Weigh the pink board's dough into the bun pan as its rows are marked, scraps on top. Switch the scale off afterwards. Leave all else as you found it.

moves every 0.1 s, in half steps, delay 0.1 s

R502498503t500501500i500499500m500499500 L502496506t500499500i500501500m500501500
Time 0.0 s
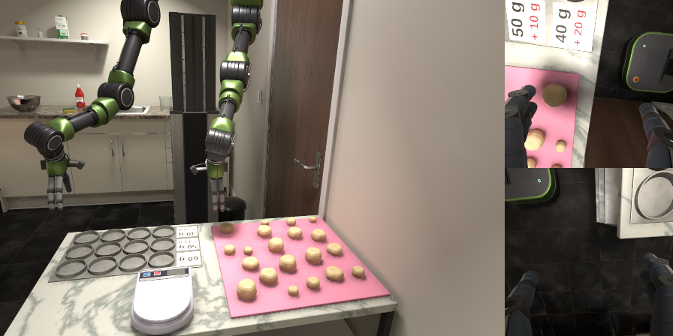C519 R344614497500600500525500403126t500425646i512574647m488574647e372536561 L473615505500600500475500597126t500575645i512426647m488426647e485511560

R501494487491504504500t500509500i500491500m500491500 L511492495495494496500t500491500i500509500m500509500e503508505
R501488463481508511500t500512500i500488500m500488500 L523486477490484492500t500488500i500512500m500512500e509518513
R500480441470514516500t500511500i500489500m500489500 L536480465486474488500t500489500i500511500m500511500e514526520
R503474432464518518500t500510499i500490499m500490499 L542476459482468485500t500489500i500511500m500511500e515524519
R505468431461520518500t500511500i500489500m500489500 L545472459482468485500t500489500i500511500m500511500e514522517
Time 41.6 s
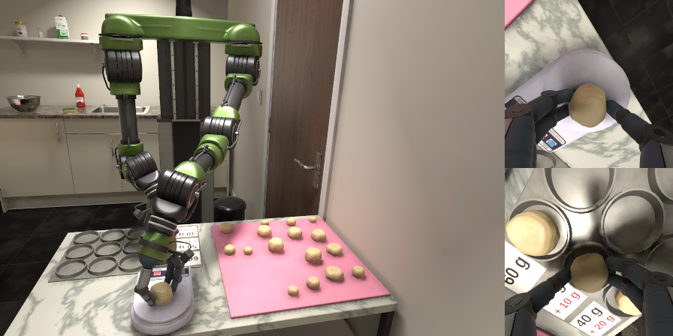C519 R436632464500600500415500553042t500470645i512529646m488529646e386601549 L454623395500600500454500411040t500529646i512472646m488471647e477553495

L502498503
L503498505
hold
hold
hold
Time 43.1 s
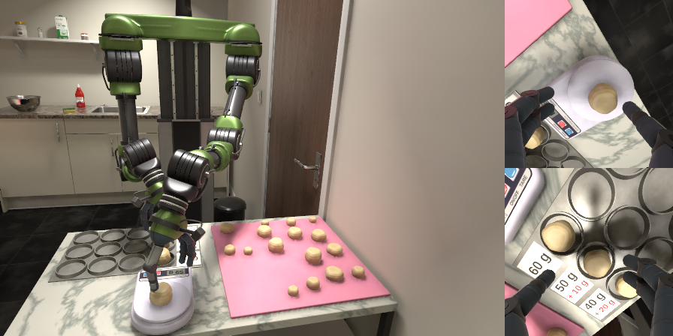C519 R437620459500600500415501553086t500448645i512551647m488551647e389601542 L461612402500600500454500411087t500553645i512448646m488448647e480564502

R528464412 L592496592
R528474407500502500500 L596498599502504499500
R528482404 L600498601502506499500
R528488404 L598498602
R529492406 L600500601502506499500
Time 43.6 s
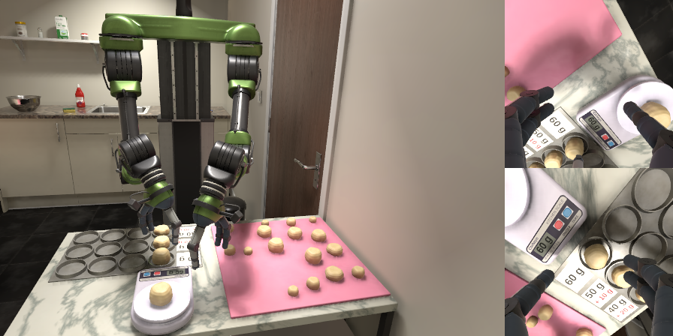C519 R443614440500600500416500554088t500447645i512551647m488552647e397596523 L480612421500600499451499413088t500553645i512448646m488448647e490581517

R528496407 L599500599
R527498406 L599500599503504500500
R527498406 L599500599501504502500
R527496403 L597502600500504500500
R527496406 L597506600500504500500
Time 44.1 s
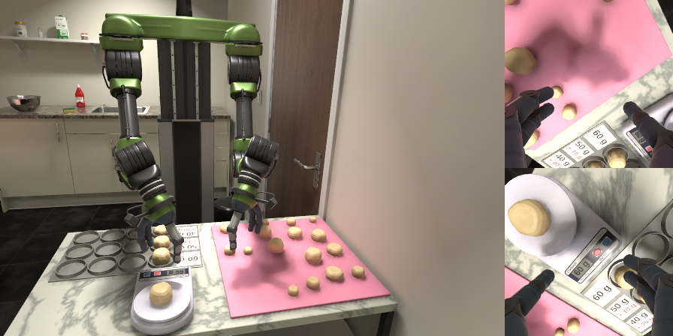C519 R448613419500600501416500554088t500447645i512551647m488552647e403587506 L502612441500600499448499414088t500553645i512448646m488448647e498591533

R526498408 L596512599502504499500
R525500417 L592526592
R522500423 L580542583
R518504439 L558554562
R512506455 L535554539
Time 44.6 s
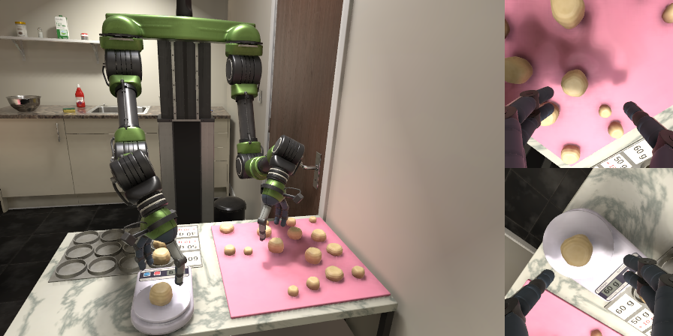C519 R454613400500600501416500554088t500447645i512551647m488552647e408575491 L521617460500600500446500416088t500553645i512448646m488448647e502596548

R506506474 L515540519
hold
hold
hold
hold
hold
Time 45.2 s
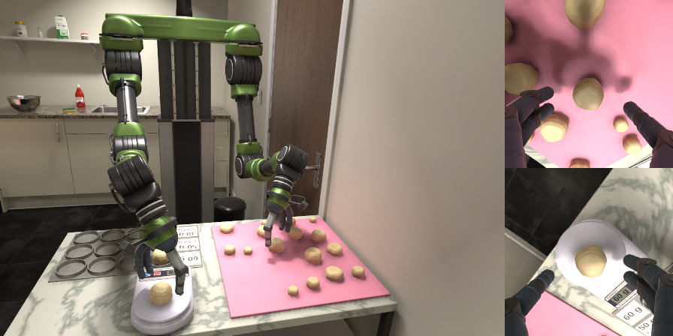C519 R455614396500600500416500554088t500447645i512551647m488552647e409569486 L524623463500600500446500416088t500553645i512448646m488448647e502598553

hold
L497498500
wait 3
R496518501t500504500i500497500m500496500 L498520501t500495500i500505500m500504500
R494536499t500512500i500489500m500488500 L500540500t500487500i500512500m500512500
R494544499t500512500m500488500 L500550503i500512500m500512500
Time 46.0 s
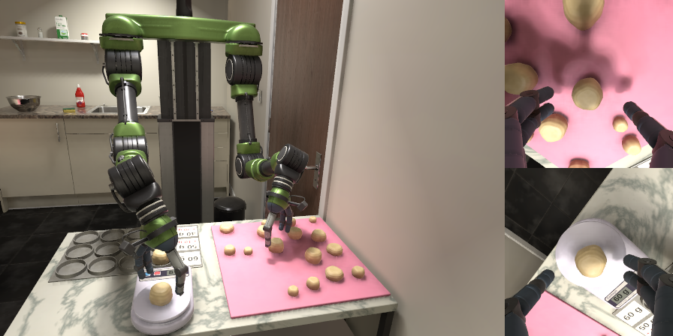C519 R455615396500600500416500554087t500447645i512551647m488552647e409569486 L524624463500600500446500416087t500553645i512449646m488448647e502598553

R496536501t500512500i500489500m500488500 L500542503t500488500i500512500m500512500
R497522502t500512500i500489500m500488500 L500526503t500488500i500512500m500512500
R498510504t500512500i500488500m500488500 Lt500488500i500512500m500512500
Rt500512500i500488500m500488500 Lt500489500i500512500m500512500
Rt500502500i500498500m500498500 L498500501t500498500i500501500m500501500
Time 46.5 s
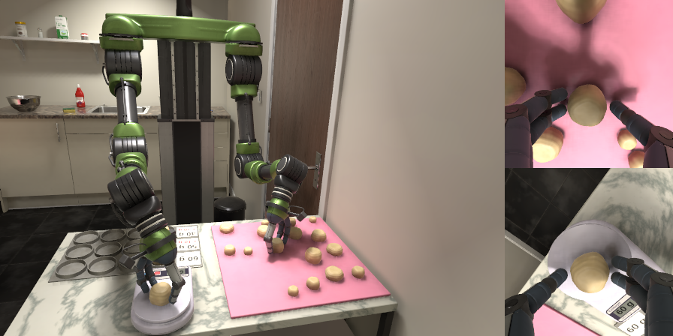C519 R454622395500600500416500554051t500466646i512535647m488534647e409570486 L524632463500600500446500416050t500534645i512467647m488466647e501599555

Rt500502499i500498499m500498499 Lt500498500i500501500m500502500
Rt500502499i500498499m500498499 Lt500498500i500502500m500502500
hold
Rt500503500
Rm500498500
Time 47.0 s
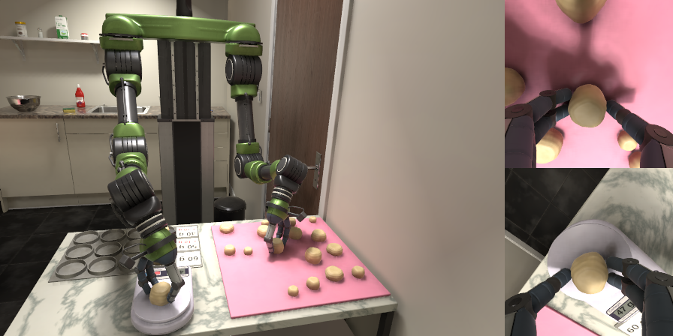C519 R454622395500600500416500554043t500470645i512530647m488529646e409570486 L524632463500600500446500416041t500529646i512471647m488470647e501599555

Lt500498499
R498494501 L498488501
R498484504 L498466501
R492476510 L489442491
R480474527 L465426468
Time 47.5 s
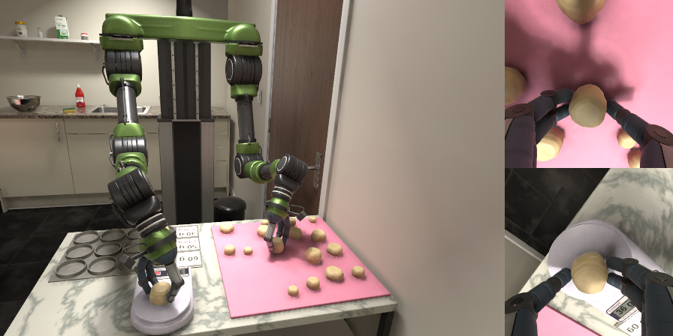C519 R454622395500600500416500554042t500471645i512530647m488529646e409570486 L524630463500600500446500416040t500528645i512471647m488471647e501599555

R467478543 L438426443500498500500
R457486557 L415442420
R452492563 L404462408500496500500
R447496571 L398480403500496500500
R445498575 L397490401498494501500
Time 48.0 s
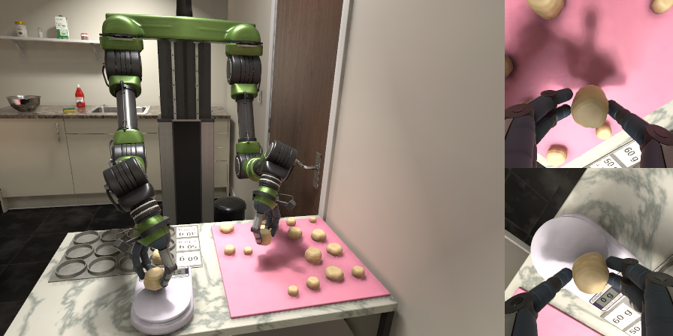C519 R448618404500600499416501554041t500471645i512530647m488529646e405579494 L512618451500600500447500415040t500528645i512471647m488471647e501595543

R444498576 L397496401
R444498576 L397496401498496501500
R444498576 L397496401498496501500
R445500578 L397496401498494501500
R444504576 L398498403
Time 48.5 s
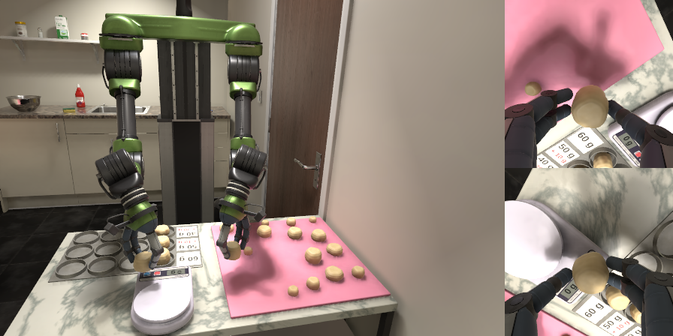C519 R437618419501600499416501554041t500471645i512530647m488529646e398589508 L490617430500600501450500413040t500529645i512471647m488471647e494588527

R445508578 L398498403497496500500
R445514575 L399498402497496500500
R447524571 L403498407497496500500
R456536560 L409498412
R467548547 L422502423
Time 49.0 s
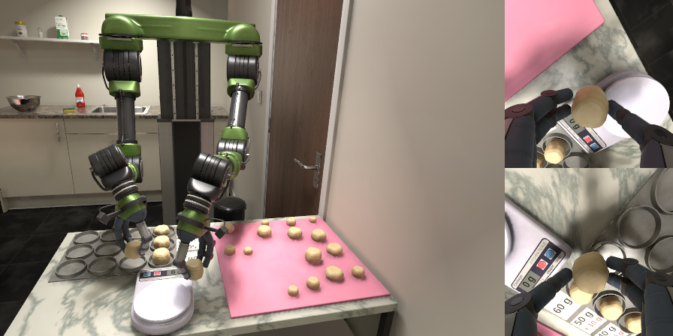C519 R425620435501600499416501554041t500471645i512530647m488529646e391597523 L468617409500600501453500412040t500529645i512471647m488471647e485574510

R482552530 L435508436
R493548515501500502500 L452516453
R499538506 L472528473
R500526503 L490532490
R502514503
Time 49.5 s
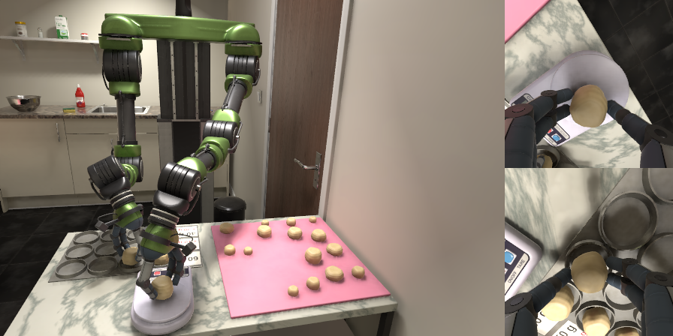C519 R421630441500600500416500554041t500471645i512530647m488529646e389599531 L455620396500600500454500411040t500529645i512471647m488471647e478555497

L502510503
L501500504
hold
hold
hold
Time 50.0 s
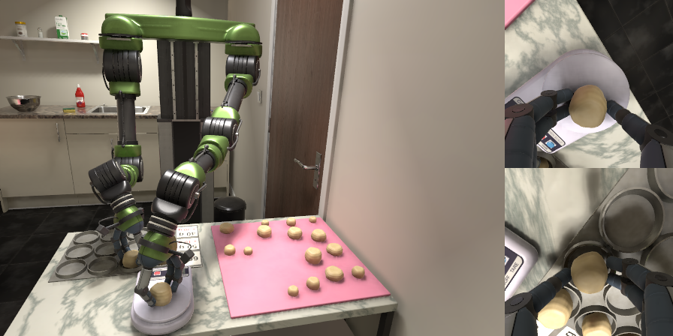C519 R421632441500600500416500554041t500471645i512530647m488529646e389599532 L454623395500600500454500411040t500529645i512471647m488471647e477554496

hold
L505498507
R503498500
hold
hold
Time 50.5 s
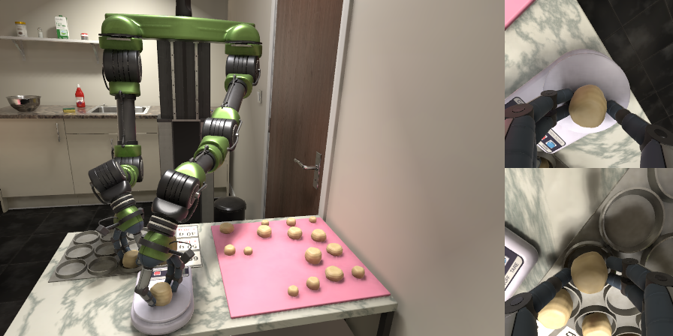C519 R421632441500600500416500554041t500471645i512530647m488529646e389599532 L454623395500600500454500411040t500529645i512472647m488471647e478555496

hold
R501496504 L501496504
R501494504t500497500i500502500m500503500 L501490504t500503501i500497500m500498500
R501484504t500487501i500512501m500513501 L501468504t500514501i500487500m500487500
R501472502t500478500i500520500m500521500 L503448508t500522501i500478500m500479500
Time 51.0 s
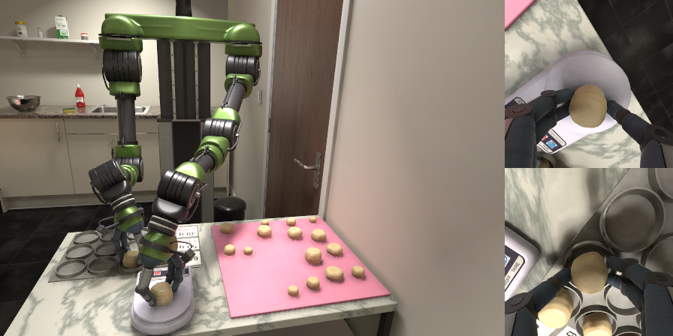C519 R421632441500600500416500554042t500470645i512530647m488529646e389599532 L455623396500600500454500411041t500529645i512471647m488470647e478555496

R503456498t500480500i500519500m500520500 L506442523t500521500i500479500m500480500
R507444495 L512450541m500487499
R514436485 L518466561t500506499i500494499
R523436474 L523478574
R531444461 L528488588503502500500
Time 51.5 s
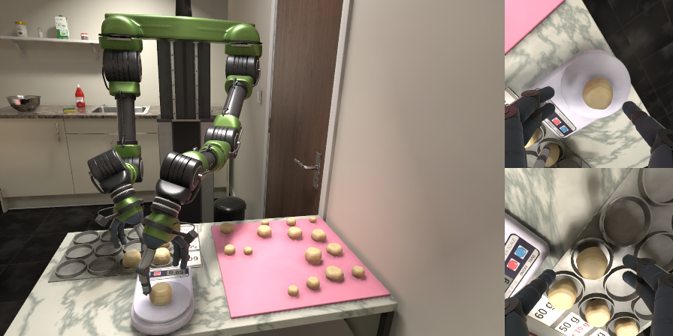C519 R422623440500600500416500554086t500448646i512551647m488551647e390598528 L456613400500600499454499411087t500553646i512448647m488449647e479564502

R538456454 L530494599503504500500
R544468447 L534496611
R546476443 L535498620500504500500
R547482442 L537498626500504500500
R548486439 L537500630502504499500
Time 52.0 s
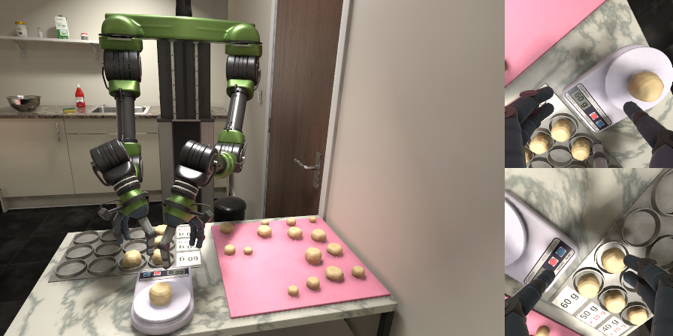C519 R430615430500600501416499554087t500447646i512551647m488552647e394594515 L462612421500600499452499412088t500553646i512448646m488448646e483581519

R548490439 L537500630502504499500
R548494439 L537500630502504499500
R548496439 L537500630503506500500
R548498439 L537500630
R549498441 L537500630503504500500
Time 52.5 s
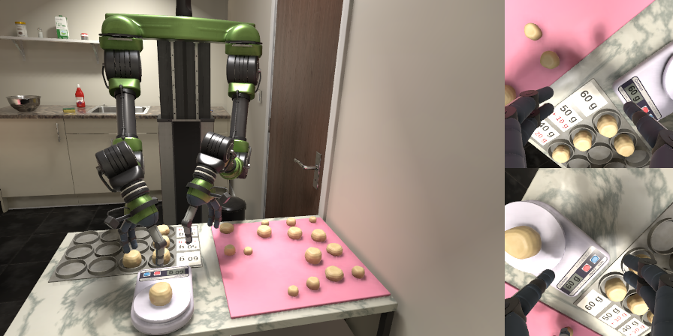C519 R439613416500600501416499554087t500447646i512551647m488552647e400586503 L471612448500600499449499414089t500553646i512448646m488448646e488594541

R547498442 L537502630502504499500
R546498443 L537508630
R543498446 L536516628502504499500
R539500451497498500500 L533528621
R533500457 L530540609
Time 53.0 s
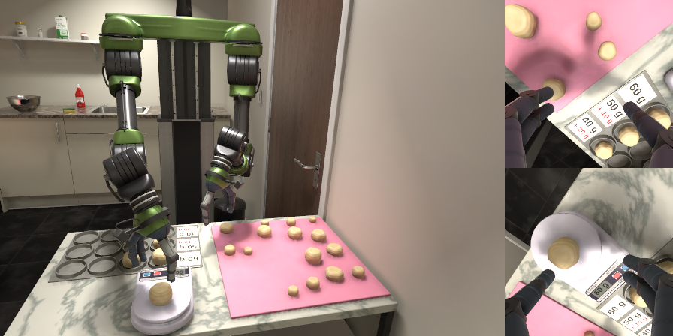C519 R449613403500600501416499554087t500447646i512551647m488552647e406576492 L479613475500600499447499415089t500553646i512448646m488448646e491601565

R527504466 L522552577
R520506476499500498500 L512554548
R511506485 L506540523
hold
hold
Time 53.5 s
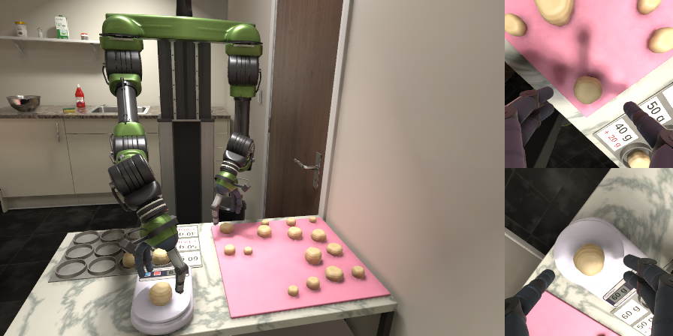C519 R455614396500600500415500553087t500447646i512551647m488552647e409569486 L483622490500600500446500416089t500553646i512448646m488448646e492601584

hold
hold
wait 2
L497500500
R497500502
L497500500
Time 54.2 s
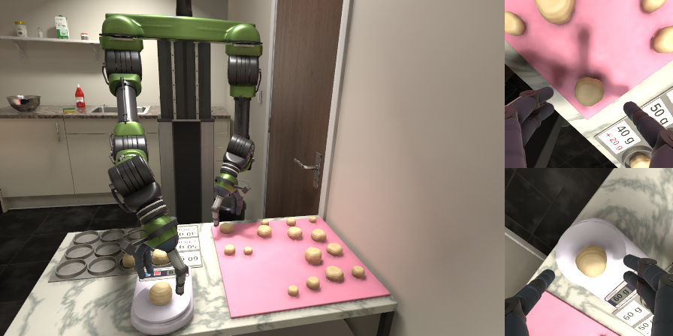C519 R455614396500600500415500553087t500447646i512551647m488552647e409569486 L484623490500600500446500416089t500553646i512448646m488448646e492601584

hold
hold
R497518502t500503500i500496500m500496500 L500522500t500496500i500505500m500505500
R494536502t500511500i500489500m500488500 L502544499t500488500i500513500m500512500
R494544502t500511500i500489500 L500554500t500488500m500512500
R496536501t500511500i500489500m500488500 L500546500t500488500i500512500m500512500
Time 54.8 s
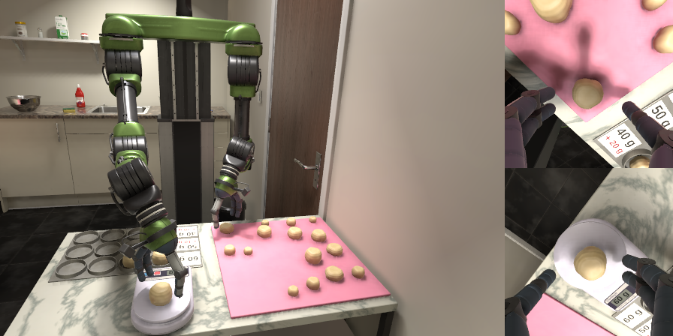C519 R454617396500600500415500553080t500450646i512548647m488548647e409569486 L483626489500600500446500416080t500550646i512452646m488452646e492601585

R498522501t500511500i500488500m500488500 L501528502t500488500i500512500m500512500
Rt500512500i500488500m500488500 L500514503t500488500i500512500m500512500
Rt500512500i500488500m500488500 L500504503t500488500i500512500m500512500
R500498503t500502499i500498499m500498499 Lt500498500i500501500m500502500
Rt500502499i500498499m500498499 Lt500497500i500502500m500502500
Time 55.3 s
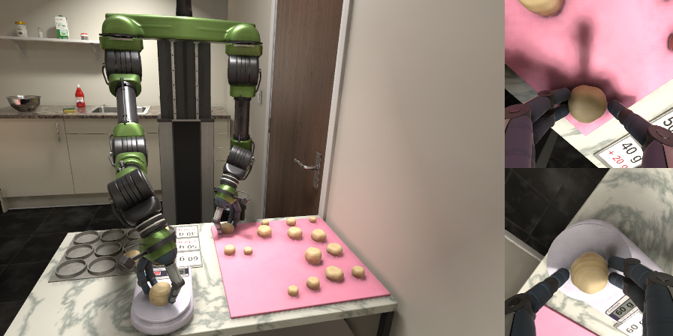C519 R454622395500600500415500553046t500468646i512531647m488530647e409570486 L484633489500600500446500416044t500531646i512470647m488470647e492601587

Rt500503499i500498499m500498499 Lt500498500i500501500m500501500
hold
Rt500503500i500497500m500497500 Li500502500m500502500
hold
Li500502500m500502500
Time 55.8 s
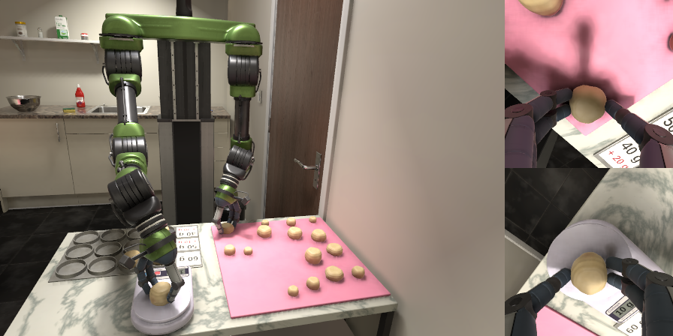C519 R454622396500600500415500553042t500470645i512529646m488529646e409570486 L484633489500600500446500416040t500529646i512471647m488471647e492601587

Lt500498500
hold
R498490504 L498480501t500498499
R495478506 L499456498t500498499i500502499m500503499
R480472517 L492434474
R462474529 L481424442500498500500i500502500
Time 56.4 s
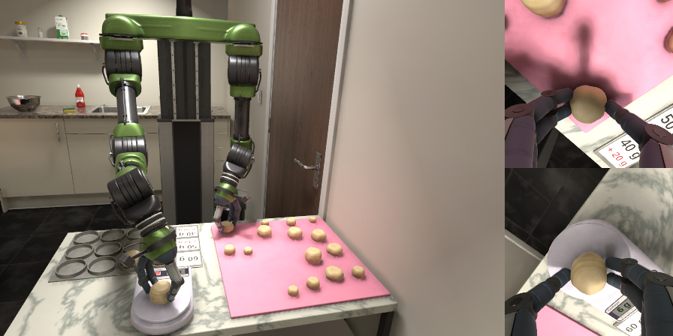C519 R454621396500600500415500553042t500470645i512529646m488528646e409570486 L484630489500600500446500416039t500528645i512472647m488472647e492601586

R444482542 L470434409m500502500
R434490552 L464452386500496500500
R429496555 L462472376500496500500
R426498559 L461484371498496501500
R425498560 L460490369498496501500
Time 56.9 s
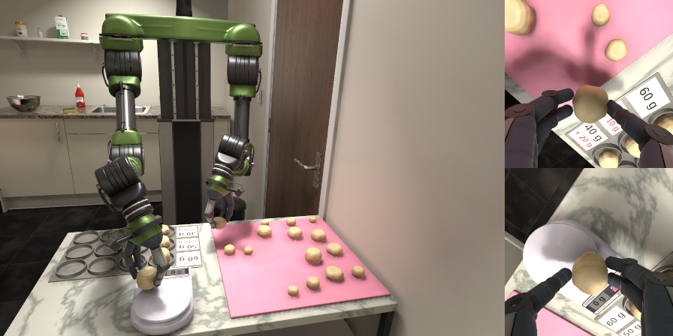C519 R443618404500600499415501553042t500470645i512529646m488528646e402580494 L478619471500600501448501415038t500528645i512473647m488473647e491601563

R425498560 L460494369498496501500
R425498560 L460496369498494501500
R425498560 L460498369
R425498560 L461498368497496500500
R425500560 L460498369497496500500
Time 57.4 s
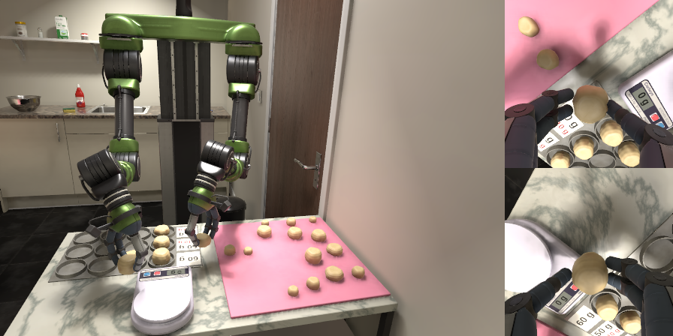C519 R428618416500600499415501553042t500470645i512529646m488528646e394589506 L469618443500600501451501413038t500528645i512473647m488473647e487593538

R426502559 L461498371497496500500
R426504559 L463498374497496500500
R428510558 L466498382497496500500
R428518558 L469498393
R436530552 L472500405
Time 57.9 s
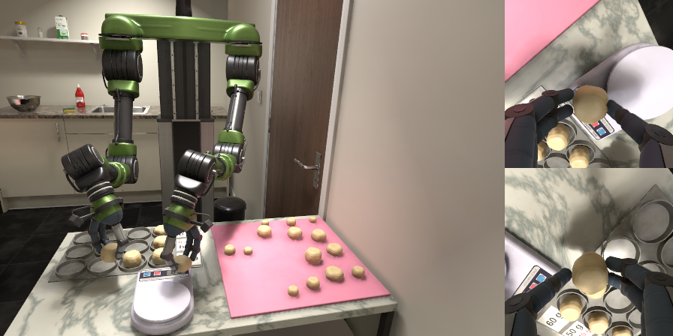C519 R412619428500600499415501553042t500470645i512529646m488528646e388595518 L460618416500600501453501412038t500528645i512473647m488473647e482578515

R446542545 L476502417
R466550531 L481506431
R483552517 L485512444
R496544508 L492524464
R500534503 L497532482
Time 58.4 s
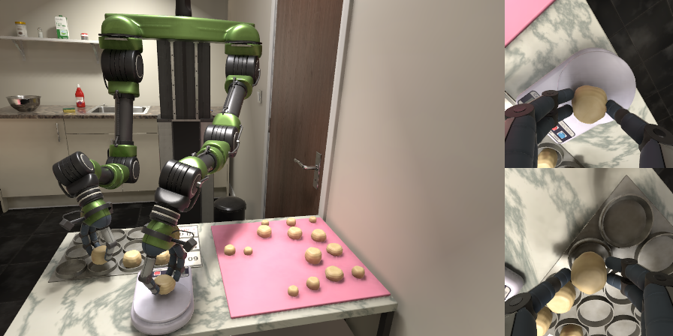C519 R402627436500600500415500553042t500470645i512529646m488528646e385598528 L455619398500600501454501411038t500528645i512473647m488473647e478559499

R501520502 L500528497
hold
L501504504
hold
hold
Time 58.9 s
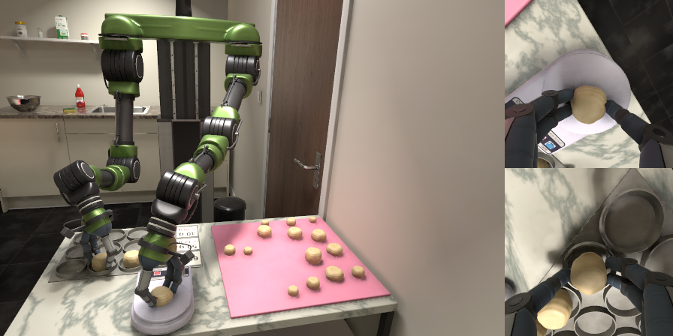C519 R402632436500600500415500553042t500470645i512529646m488528646e385599530 L454624395500600500454500411038t500528645i512473647m488473647e477553495

hold
hold
hold
R502498503 L503496505
L505496507
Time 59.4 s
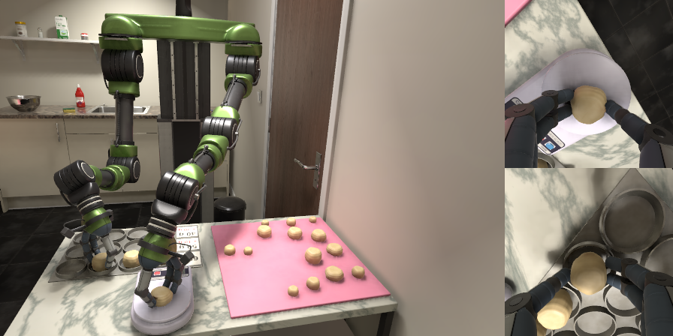C519 R402632436500600500415500553042t500470645i512529646m488528646e385599530 L454624395500600500454500411038t500528645i512473647m488473647e477553495

hold
hold
hold
R502496503 L501496504
R501492502t500498500i500503500m500503500 L501492504t500503500i500497500m500497500
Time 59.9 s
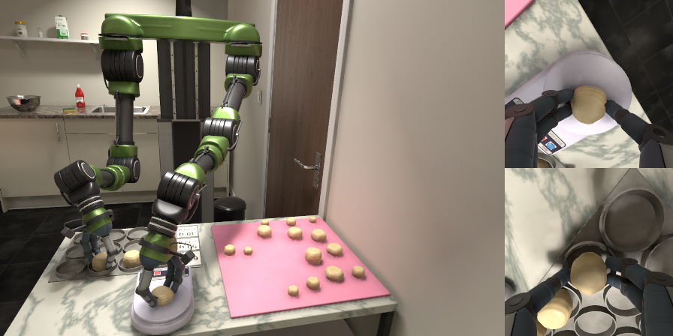C519 R402632437500600500415500553042t500470645i512529646m488528646e385599530 L455624395500600500454500411038t500528645i512473647m488473647e478554496

R501482502t500487501i500513501m500513501 L502472506t500514501i500486501m500486501
R503466500t500479500i500521500m500522500 L505456511t500523500i500477500m500477500
R508448497t500480500i500520500m500520500 L516452526t500522500i500479500m500479500
R514434492 L528460544i500486499
R529432482 L542476563
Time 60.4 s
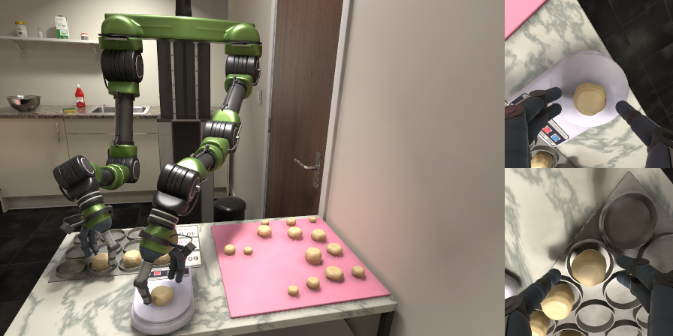C519 R402628436500600500415500553077t500452646i512546647m488546647e385598528 L455618397500600500454500411076t500547646i512454648m488454647e478558498

R544438472 L551484576500502500500
R557450463 L562492591
R562460456m500501500 L568496601501504502500
R567470453 L573498610
R570478451 L576498615503504500500
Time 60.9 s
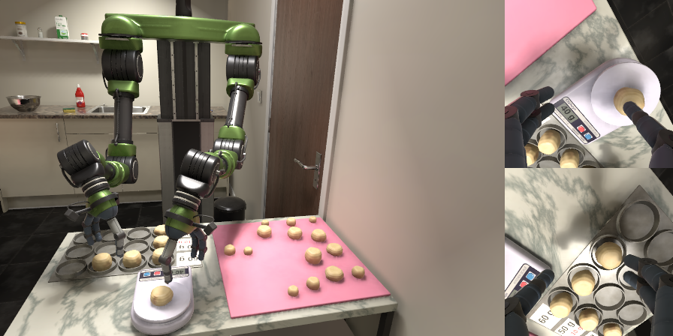C519 R411616430500600500415500553088t500447646i512552647m488552647e388595518 L466615412500600499453499412088t500553646i512448647m488448647e484576513

R570486451 L577500617502504499500
R570490451 L578500619502504499500
R572494449 L578500619502504499500
R572494449 L578500619502504499500
R572496449 L577500617503504500500
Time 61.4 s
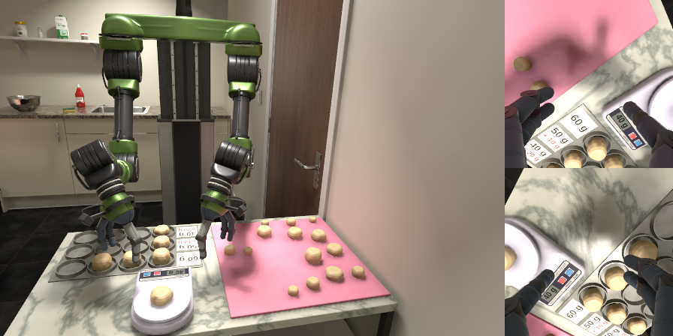C519 R425613419500600500415500553088t500447646i512552647m488552647e394589507 L482615436500600499450499413088t500553646i512448647m488448647e492591533

R570498451 L577500617503504500500
R570498451 L577498617502504499500
R569498449 L577500617500504500500
R569498449 L577502617500504500500
R568498450 L576504615
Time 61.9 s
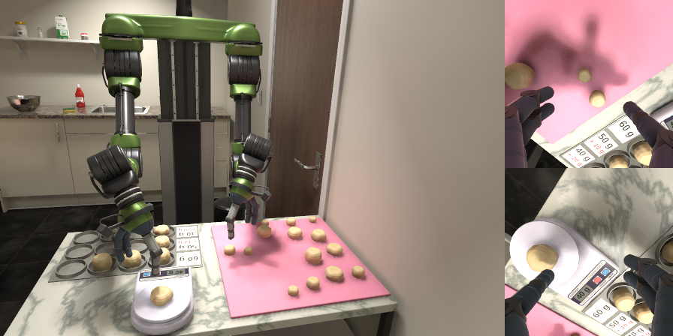C519 R440613407500600501415500553088t500447646i512552647m488552647e401581496 L499615460500600499448499415088t500553646i512448647m488448647e496598552

R562498456 L572514613
R554500462 L566524605
R543504470 L551538579
R531508478 L531544551
R518506487 L516536526
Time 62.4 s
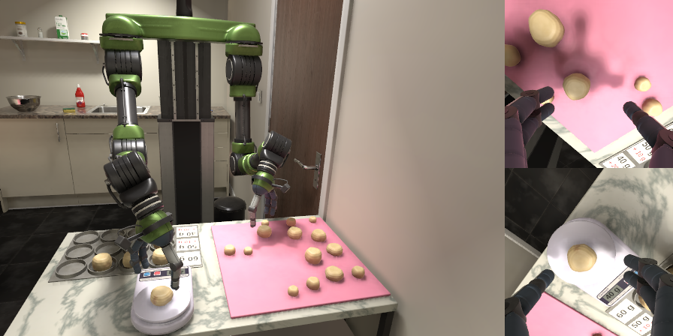C519 R453613398500600500415500553088t500446646i512552647m488552647e408571487 L514619482499600499447499415088t500553646i512448647m488448647e495601570

hold
hold
hold
hold
hold
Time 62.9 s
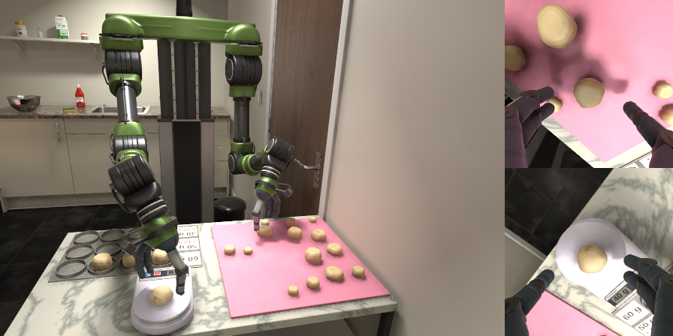C519 R455614396500600500415500553088t500446646i512552647m488552647e409569486 L516623485500600500447500415088t500553646i512448647m488448647e493602573

hold
L497500500
R496500501
L497500500
hold
L498498501
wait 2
R497520502t500507500i500492500m500492500 L500522500500502500500t500492500i500508500m500507500
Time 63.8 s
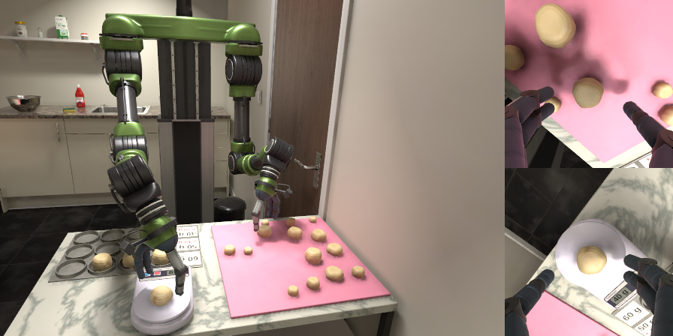C519 R455615396500600500415500553088t500446646i512552647m488552647e409569486 L516623485500600500447500415088t500553646i512448647m488448647e493601573

R495542503t500511500i500489500m500489500 L500544500t500488500i500511500m500511500
R495554503t500511500i500489500m500489500 L500552500t500488500i500512500m500511500
R497546502500502500500t500511500i500488500m500488500 L498544501t500488500i500512500m500511500
R498528501t500512500i500488500m500488500 L498528501t500488500i500512500m500512500
Rt500512500i500488500m500488500 Lt500488500i500512500m500512500
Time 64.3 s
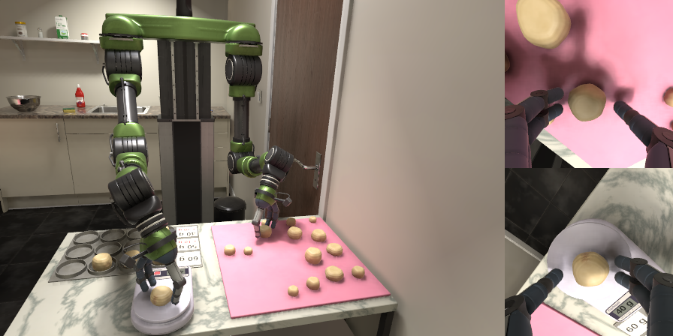C519 R454623396500600500416500554062t500460646i512539647m488539647e409570486 L516631485500600500446500416060t500539646i512462647m488461647e492602575

Rt500512500i500489500m500489500 L500504503t500489500i500511500m500512500
Rt500502499i500498499m500498499 Lt500498499i500502499m500502499
Rt500503500i500497500m500497500 Lt500497500i500503500m500503500
Rt500503499 Lt500497499m500502499
Ri500497500m500497500 Li500503500
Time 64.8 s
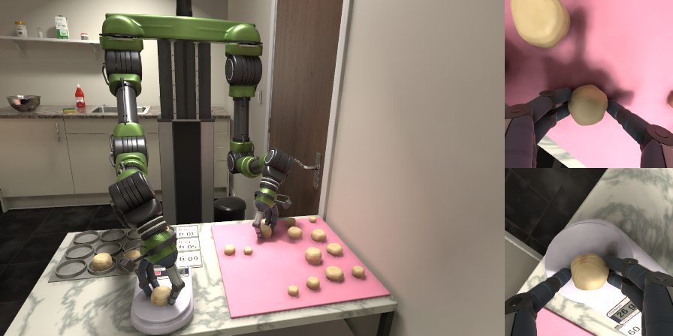C519 R454624396500600500416500554043t500470646i512529647m488529647e409570486 L516633485500600500446500416042t500529646i512471647m488470647e492602576

hold
hold
R496484508 L498476501
R491474516 L495452496
R481470535 L482430474
